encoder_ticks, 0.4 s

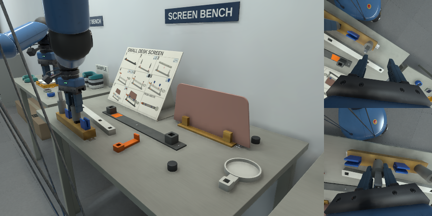R joints -52 13 75 0 -88 53, 345 128 92, 0 0 -100, 1 100 0, 32. L joints 17 -1 108 0 -106 -17, 410 315 175, 0 0 -100, 0 100 0, 57. Torso joints 845. Base. Camera -247 -577 387, 83 45 -33, 47 -88 -2
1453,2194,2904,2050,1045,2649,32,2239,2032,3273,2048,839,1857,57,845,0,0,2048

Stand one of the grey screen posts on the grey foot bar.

1529,2139,3042,2050,960,2573,0,2166,1989,3211,2048,942,1924,57,845,0,0,2048
